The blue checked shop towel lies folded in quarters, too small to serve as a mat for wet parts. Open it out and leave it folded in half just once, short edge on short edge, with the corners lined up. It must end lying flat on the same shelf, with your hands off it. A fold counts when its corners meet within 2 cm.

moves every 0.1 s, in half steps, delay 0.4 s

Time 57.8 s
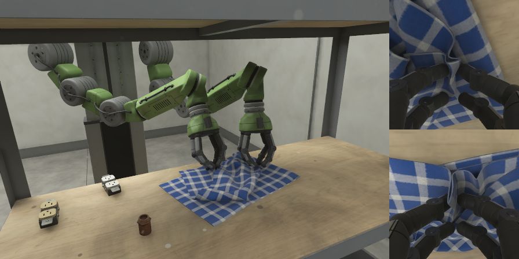C518 R509580417520588458590500543001t518494648i518511648m482509647r482495647e427548468 L544581421504597476599500514004t519509647i518489647m482489647r482511647e492549489

Rm500492499 Lt500493499i500507499m500506500r500494500
Rt500510496i500488495m500488495r500513494 Lt500497498i500504498m500507499r500494499
Rt500523487i500470483m500471482r500531480 Lt500489495i500514494m500512495r500489495
Rt500533477i500456468m500458466r500544464 Lt500476487i500532482m500529482r500471482
Rt500536473i500452462m500455461r500547458 Lt500466477i500545466m500542466r500458466
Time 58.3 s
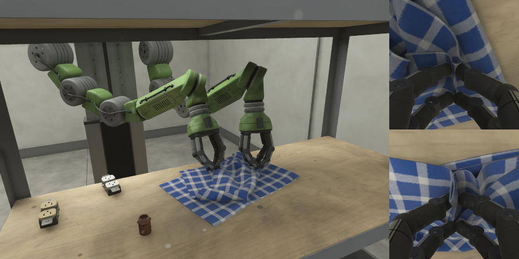C518 R509580417520588458590500543001t518495648i518512648m482507649r482495649e427548468 L544581421504597476599500514000t519507649i518490649m482494648r482506648e492549489

Rm500456462r500547459 Lt500463473i500549460m500545461r500455461
Rm500456463 Lt500463474i500549461m500544462r500456462
Ri500452463 Lr500456463
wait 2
R494494501 L496494502499500498500
R491490500499498498500 L495488504
R488486499497494499500 L496482506496502497500
R485482501496490497500 L497476508496504495500
R481474502495486498500 L496470511495506494500
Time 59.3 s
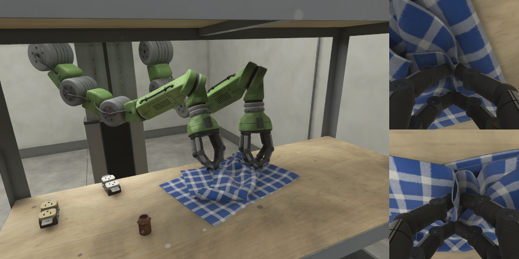C518 R509579417520588458590500543000t518496648i518512648m482505647r482496648e427549468 L544581421504597476599499514000t519505648i518490648m482496647r482505647e492549489

R477472502495482498500 L496466515495506494500
R472470502493478499500 L501466520493508490500
R468472502493474499500 L502468523492512488500
R465474506492472502500 L504472527492514484500
R461478507493470503500 L506476531493516481500
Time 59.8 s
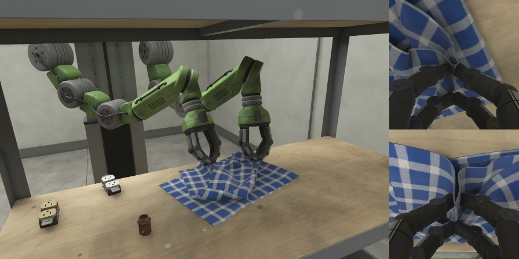C518 R505574417528586457584500554000t518496648i518512648m482505647r482496648e423552468 L544574424508595471599495509000t519505648i518490648m482496647r482505647e491549491

R460480508494470505500 L509480533492518479500
R460482508492468506500 L509480533494518478500
R458482509489468505500 L509482533494518478500
R458482509491468504500 L510482535495518476500
R458482509491468504500 L509482533495518476500
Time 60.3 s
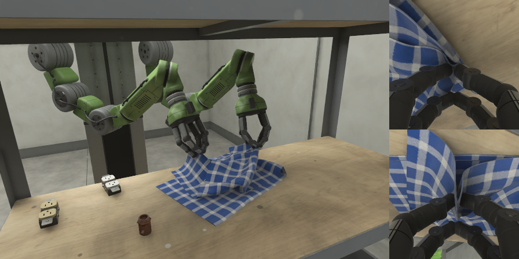C518 R496568418537584460566506575000t518496648i518512648m482505647r482496648e414557469 L546567431518591462598478496000t519505648i518490648m482496647r482505647e488553498

R460482508491470504500 L508484531496516478500
R466484507490474503500 L507486528498514481500
R472488507492480502500 L506488522497510484500
R480492505495486503500 L503492516498508487500
R486494502496492502500 L501494511
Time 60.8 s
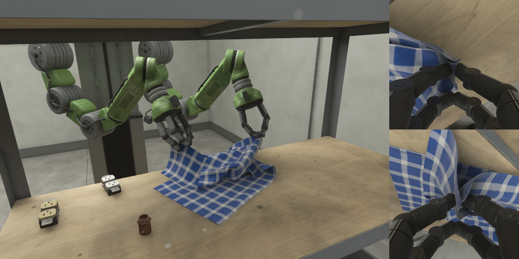C518 R487564421545582464544515589000t518496648i518512648m482505647r482496648e405561470 L549563439529584455590460483000t519505648i518490648m482496647r482505647e485559505

L500496504499502498500
hold
L496498502
R496498502
hold
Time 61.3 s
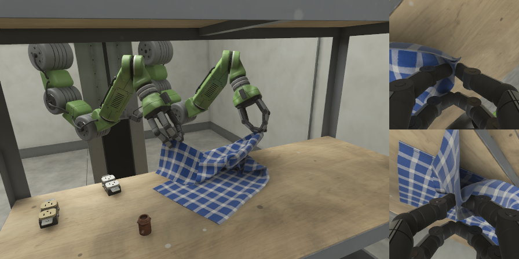C518 R482562422548581466533520592000t518496648i518512648m482505647r482496648e402562470 L551561442534581452585452478000t519505648i518490648m482496647r482505647e483562507

hold
hold
L498498501
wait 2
R496494506498498501500e495494504 L497494508500502496500e492494506
R493490512496494502500 L497492517501504493500e489496510
R489486523494490501500 L499488529503508488500e489504514
R486482531489484501500 L500484542505512482500e491510518
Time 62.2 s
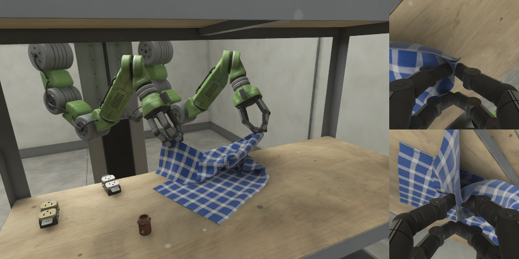C518 R482562421547581466533520592000t518496648i518512648m482505647r482496648e402562470 L551561442533581452585452478000t519505648i518490648m482496647r482505647e483562507

R484474541486478502500 L503478556507516477500e489512523
R481470549482476504500 L504474564508518474500e488514526
R478466552482474504500 L503472572509520472500
R477460553481474502500 L500470575510520471500
R475452554484474499500 L495464573511516472500
